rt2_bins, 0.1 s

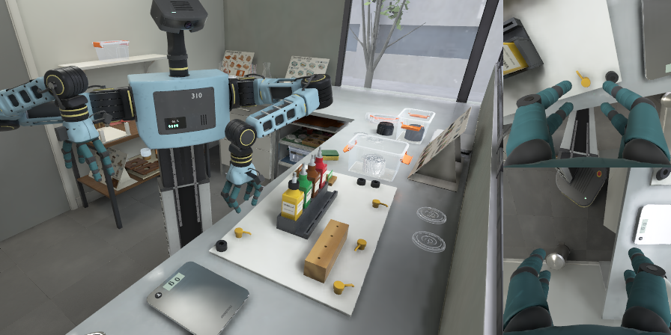R 280 -301 303, 0 0 -100, 83 56 0, 112, tips 19 -66 131, 19 66 131, -19 66 131, -19 -66 131. L 386 89 158, -1 1 -100, 28 -96 -1, 42, tips 19 29 131, 19 -29 131, -19 -29 131, -19 29 131. Base. Camera 1114 -192 667, -82 35 -45, 39 92 0

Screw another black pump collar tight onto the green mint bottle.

0 128 128 128 128 128 128 0 128 128 128 128 128 128 128 128 128 128 128 128 129 113 113 128 128 141 159 128 128 128 128 128 128 128 128 128 128 128 128 128 128 128
